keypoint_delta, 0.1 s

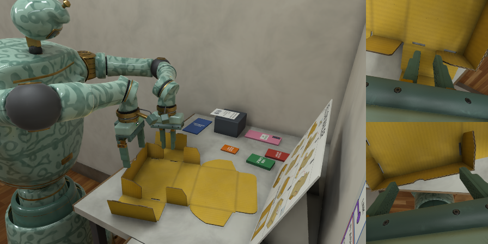R -152 456 717, 7 100 -1, -24 0 -97, 110. L -50 490 827, 3 100 -9, -97 5 23, 24. Base. Camera 1335, 0 43 90, 100 -1 0

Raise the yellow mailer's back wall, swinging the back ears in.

R497512501499500500498500500 L500503500495499501503499499 B500500500
